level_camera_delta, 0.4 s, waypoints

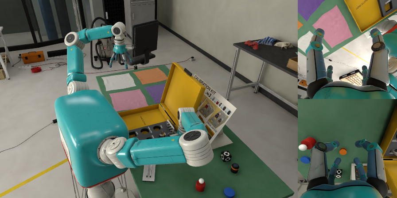R 163 834 793, 0 100 1, 41 0 91, 55, tips 0 -34 124, 34 0 123, 0 34 124, -34 0 124. L -177 595 1288, 0 100 0, 52 0 -86, 126, tips 0 73 123, 73 0 123, 0 -73 123, -73 0 123. Base. Camera 952, 0 56 83, 100 1 0

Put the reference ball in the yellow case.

R546500412500500500506t500496500i504500500m500504500r496500500 L500500500500500500500 B500500500
